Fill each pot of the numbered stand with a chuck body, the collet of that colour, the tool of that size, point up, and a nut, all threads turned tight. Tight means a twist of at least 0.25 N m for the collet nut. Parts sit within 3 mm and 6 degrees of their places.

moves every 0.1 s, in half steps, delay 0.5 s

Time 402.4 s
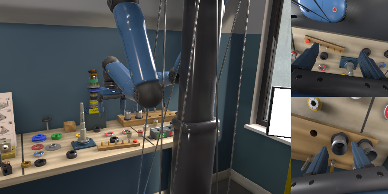C513 R491611621500600500435500424056e544541561 L462582504500600500411500454094e503540438

R500502500500500500460
hold
R500498500500500500460
hold
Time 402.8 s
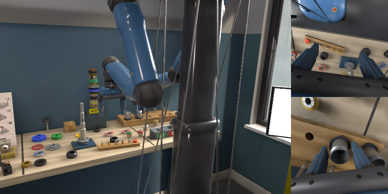C513 R491618621500600500435500424056e543540563 L462582504500600500411500454094e503540438

hold
hold
hold
hold
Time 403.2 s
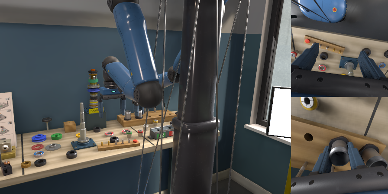C513 R491619621500600500435500424040e543540563 L462582504500600500411500455094e503540438

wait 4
R500482498
R500464498
R500450500
R501444498
R512450489502504500500
R524464478500510500500
R546476458500516500500
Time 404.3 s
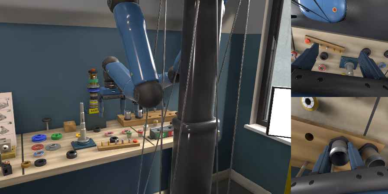C513 R491617621500600500435499424040e543540563 L462582504500600500411500454094e503540438

R560478442500520500500
R571484434500522500500
R571490434500522500500
R570494432500522498500
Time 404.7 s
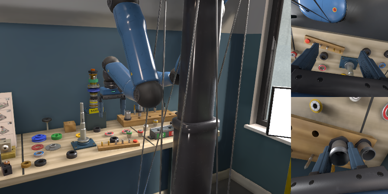C513 R493606619500600500433500425040e545542560 L462582504500600500411500454094e503540438

R569496434500522498500
R571500434498522500500
R571502434498522500500
R571504434500522500500
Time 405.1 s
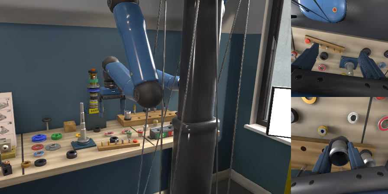C513 R506603607499600500423500436040e557549548 L462582504500600500411500455094e503540438

R567506437500520500500
R558512443500518498500
R549514453500516498500
R528512473500510500500
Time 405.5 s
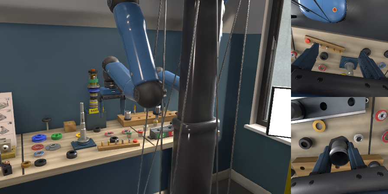C513 R522603592499600500413499450040e570553532 L462582504500600500411500455094e503540438

R512508489500504500500
hold
R500500500
hold
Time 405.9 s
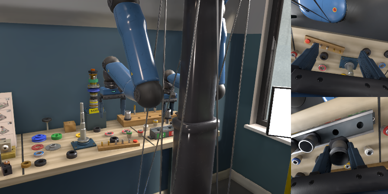C513 R536605579500600500407500464040e582553517 L463582504500600500411500454094e503540438

hold
R500510498
R500524498
R501540498
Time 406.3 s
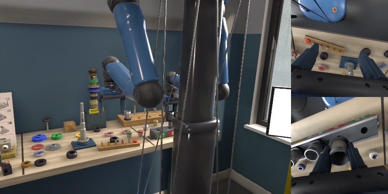C513 R539607577500600500406500467040e585552512 L462582504500600500411500454094e503540438

R500548498
R500536500
R500518500
hold
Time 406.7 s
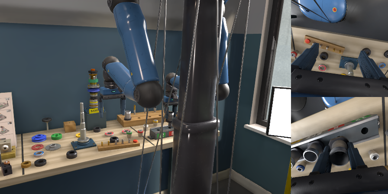C513 R539609577500600500406500467040e585552512 L462582504500600500411500455094e503540438

R500498498
hold
hold
hold
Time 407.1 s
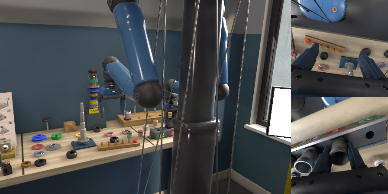C513 R539618577500600500406500467040e585552512 L462582504500600500411500454094e503540438

hold
R500498500
hold
R500500500
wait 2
R500502500500502500512
hold
R502502500500500500500
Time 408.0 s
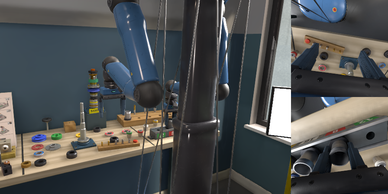C513 R539619577500600500406500467040e585552512 L462582504500600500411500455094e503540438

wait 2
R500500500
R500490500
R500476500
R500460500
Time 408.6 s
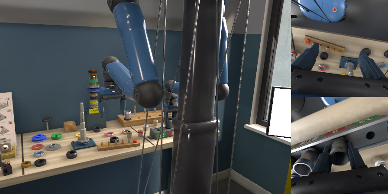C513 R539619577500600500405500467040e585552512 L462582504500600500411500454094e503540438

R500450500
R490456509500496500504
R472474527500486500500
R451486547500478500500
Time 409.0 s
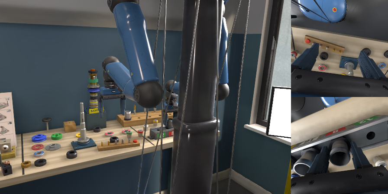C513 R539618577500600500405500467052e585552512 L462582504500600500411500455094e503540438

R431492558500470500500
R418496561500466500500
R413496558500466500500
R409496550500466500500
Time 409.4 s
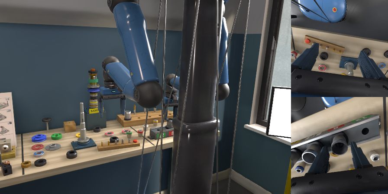C513 R538609577500600500406500466052e585552512 L462582504500600500411500455094e503540438

R408496545500466500500
R407496543500466500500
R405498541500466502500
R403498542500466502500
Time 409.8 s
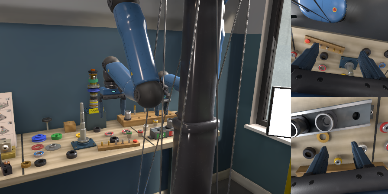C513 R524607589500600500415500447056e575554527 L462582504500600500411500454094e503540438

R405498541500466500500
R411500540500468500500
R422502537500472502500
R441502528500478502500
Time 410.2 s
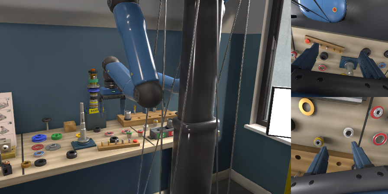C513 R504607599501600500432500427056e559551542 L462582504500600500411500455094e503540438

R461502519500486502500
R480502511500492502500
hold
hold
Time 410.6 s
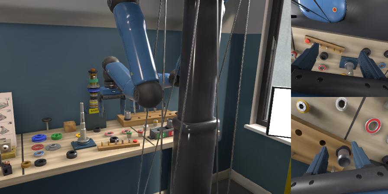C513 R483607608501600500453500412056e542543556 L462582504500600500411500454094e503540438

hold
hold
R500514500
R500530500
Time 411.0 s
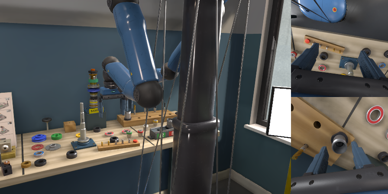C513 R473607613500600500464500407056e533536562 L462582504500600500411500455094e503540438

R500538500
R500540500
R500534500
R500524500502500500460
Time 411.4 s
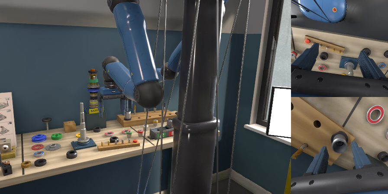C513 R473607613499600500464500407056e533536562 L462582504500600500411500454094e503540438

R500514498502500500460
R500504498500500500460
R500500500
R500500500500500500460
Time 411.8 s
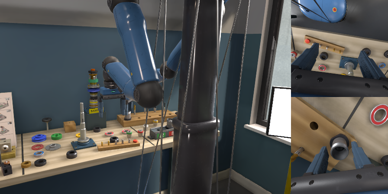C513 R473615613500600500464500407056e532535563 L462582504500600500411500454094e503540438

R500500500500500500490
R500500500500500500490
R500500500500500500490
hold
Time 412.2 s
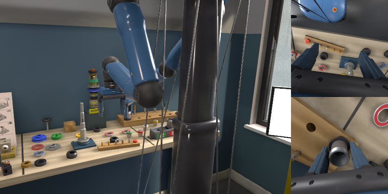C513 R473619613500600500464500407043e531534564 L462582504500600500411500455094e503540438

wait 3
R502484500
R502466500
R498450500
R501446498500502500500
R511450487500510500500
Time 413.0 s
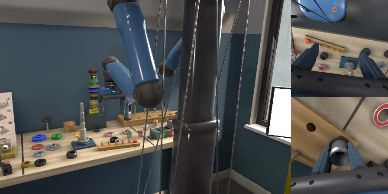C513 R473619613500600500464500407039e531533564 L462582504500600500411500455094e503540438

R525464476500518500500
R540476462500526500500
R554482450500532500500
R560486442500534500500
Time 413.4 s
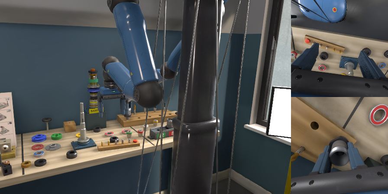C513 R473612613500600500464500407039e533535562 L462582505500600500411500454094e503540438

R560488442500536500500
R558492443500536500500
R558494443500536500500
R558496443500534500500
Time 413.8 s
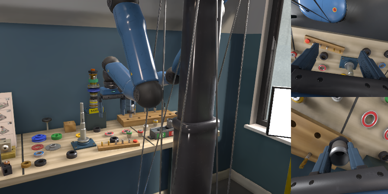C513 R480605606500600500450500414039e540542556 L462582504500600500411500454094e503540438

R558498443500534500500
R560500442498536499500
R560500442498536499500
R558504443500536500500
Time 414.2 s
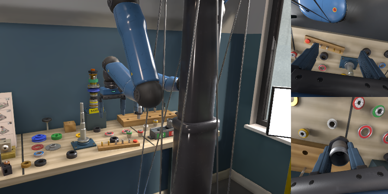C513 R493603594500600501428500430039e553549544 L462582504500600500411500454094e503540438

R556506443500534500500
R551510449500530500500
R544512459500526500500
R527512475500518500500
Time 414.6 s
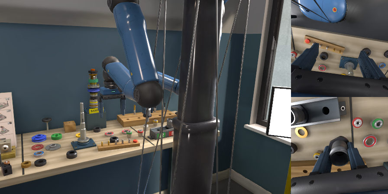C513 R506603581500600500412500452039e567553533 L462582504500600500411500454094e503540438

R512508489500510500500
R503504495
hold
hold
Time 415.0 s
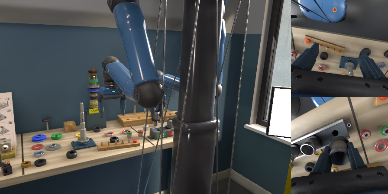C513 R518605570500600500403500475039e581553522 L462582504500600500411500455094e503540438

hold
R500512500
R500526500
R502518500
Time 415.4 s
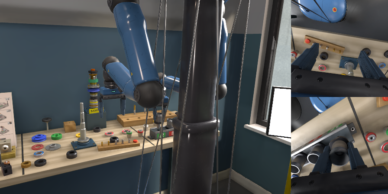C513 R521608567500600500402500482039e585553519 L462582504500600500411500454094e503540438

hold
hold
R500520500
R500540500
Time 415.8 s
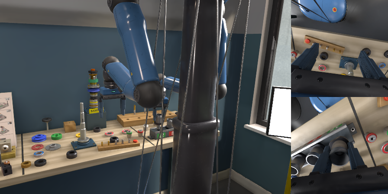C513 R521610567500600500402500482039e585553519 L462582504500600500411500455094e503540438

R500534500
R500516500
R500504500
hold
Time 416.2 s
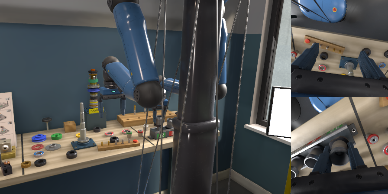C513 R521612567500600500402500482039e585553519 L462582504500600500411500455094e503540438

hold
R501502498500500500513
hold
hold
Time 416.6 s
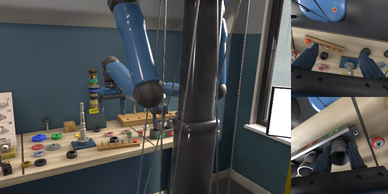C513 R521619567500600500402500482039e585553519 L462582504500600500411500455094e503540438

hold
R500500500
hold
R500490500
R500476500
R500462500
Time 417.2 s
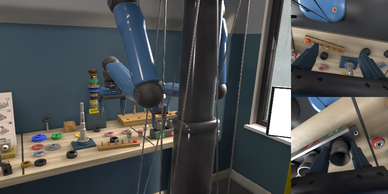C513 R521619567500600500402500482052e585553519 L462582504500600500411500454094e503540438

R500450500
R492448500500498500500
R479456497500494500500
R455470494500490500494
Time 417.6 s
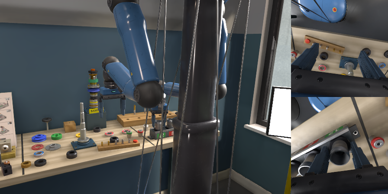C513 R521618567500600500402500482052e585553519 L462582504500600500411500454094e503540438

R422482492500486500500
R401496491500484498500
R396510488500482498500
R398524487498482500500
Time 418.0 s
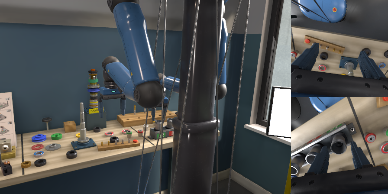C513 R520607567500600500402500481052e585553519 L462582504500600500411500454094e503540438

R405538488499482502500
R418548491500484502500
R437554493500486502500
R460552495499488502500
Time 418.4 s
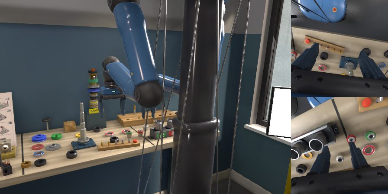C513 R503605565501600501405501470046e575554527 L462582504500600500411500454094e503540438

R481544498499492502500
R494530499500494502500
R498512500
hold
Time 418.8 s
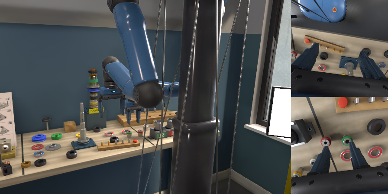C513 R483614562501600500409501458046e559552533 L462582504500600500411500455094e503540438

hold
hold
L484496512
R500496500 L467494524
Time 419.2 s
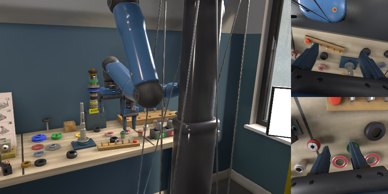C513 R479622562500600500412500453046e553551535 L462582504500600500411500455094e503540438

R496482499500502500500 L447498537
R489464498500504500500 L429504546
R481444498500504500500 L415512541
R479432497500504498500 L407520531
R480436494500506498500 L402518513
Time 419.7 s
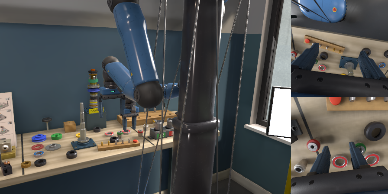C513 R479622562500600500412500453046e553551535 L461582505500600500411500455094e503541440

R483444496 L400514495500500502500
R487456497500502500500 L404508476
R493468498500502500500 L409506462
R496482499 L423504455
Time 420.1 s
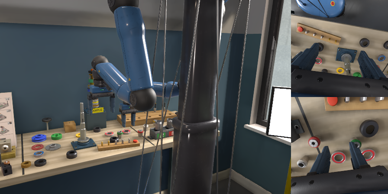C513 R477614562499600500411500455046e552551535 L446583514500600500411500455094e497549458

L437500453
L453500460
L468500469
L486500483
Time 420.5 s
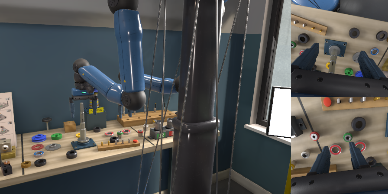C513 R473602561500600500410500457046e549549536 L425586513501600500411501455094e488553472

L497500495
R502500500
hold
hold
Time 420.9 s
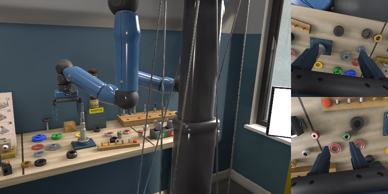C513 R472600561500600500409500458046e548549536 L410587504500600501411501455094e481554477

B499498494
B497495486
L502498500 B496494484
hold
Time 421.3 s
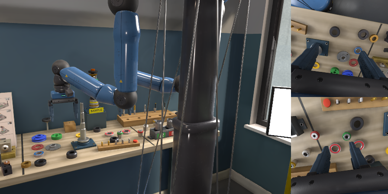C513 R472600561500600500409500458046e548549536 L408587501500600500411500455094e480554478

hold
hold
hold
hold
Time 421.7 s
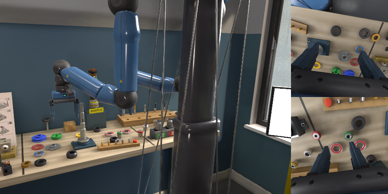C513 R474600562500600500408501460046e550549536 L409587504500600500410500456094e481554479

hold
hold
R500494498
R489494496500502500500
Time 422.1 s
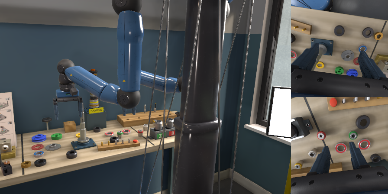C513 R478600562500600500408500461046e552549535 L412586506499600500409500458094e482554479

R470506495500504500500
R457524494500506500500
R457550494500508500500
R466570494500510500500
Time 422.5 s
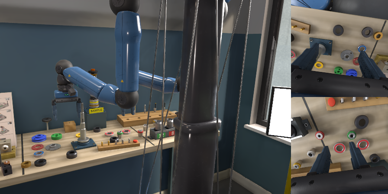C513 R477600562500600500408500461046e552549535 L411587505500600500409500458094e482554479

R479572497500510500500
R489564498500508502500
R496552499500506502500
R498538500500504502500
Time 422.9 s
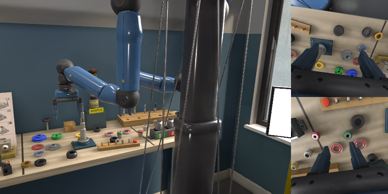C513 R471602561500600500407500464046e547548536 L411587505500600500409500458094e482554479

R500520500
hold
hold
hold
